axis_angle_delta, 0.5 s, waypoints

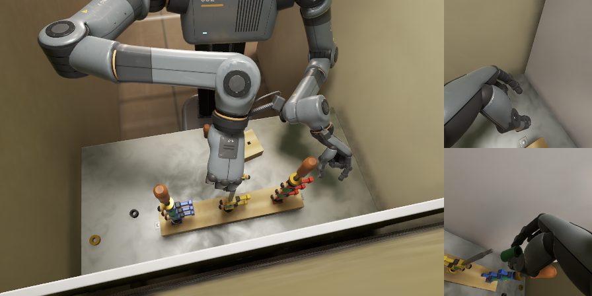R 598 -74 396, 2 -17 -98, 99 -11 4, 8, tips 17 27 123, 25 59 125, 6 45 64, -14 43 56. L 543 279 167, 66 -16 -73, -9 -99 14, 29, tips 17 -15 123, 26 -78 125, 6 -43 75, -13 -40 66. Camera 770 -117 949, -40 8 -91, 10 99 4

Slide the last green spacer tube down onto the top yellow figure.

right position: 0.0 3.0 -0.4; gripper: 0.0; thumb: 0.4 1.6 -0.4; index: -0.1 -1.5 -0.6; middle: 0.0 0.0 0.0; ring: 0.0 0.0 0.0
left position: 0.0 0.0 0.0; rotation: -0.27 0.54 -0.79 0.1; thumb: 0.0 0.0 0.0; index: 0.0 0.0 0.0; middle: 0.0 0.0 0.0; ring: 0.0 0.0 0.0
